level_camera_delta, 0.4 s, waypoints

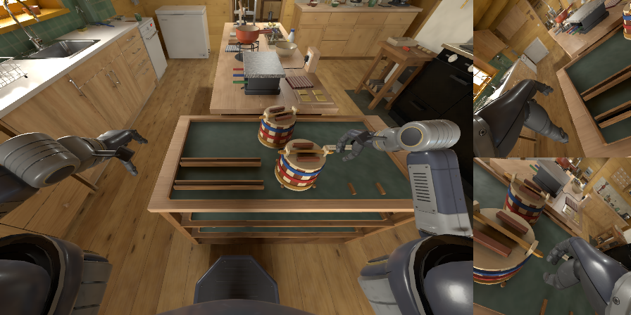R 389 442 368, -4 100 2, 1 -2 100, 23, tips 15 28 125, 24 66 125, 7 65 125, -10 40 66, -21 39 59. L -306 381 309, -1 98 21, 5 21 -98, 95, tips 16 8 124, 24 -102 126, 7 -102 125, -10 -40 66, -21 -39 59. Base. Head 0 52. Camera 617, 0 78 62, 100 0 0

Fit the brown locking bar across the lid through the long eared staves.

R510483500500500498526t500484500i500517500m500517500r500500500l500500499 L501500500500500500499t500500500i500499500m500500500r500500499l500500500 B500500500
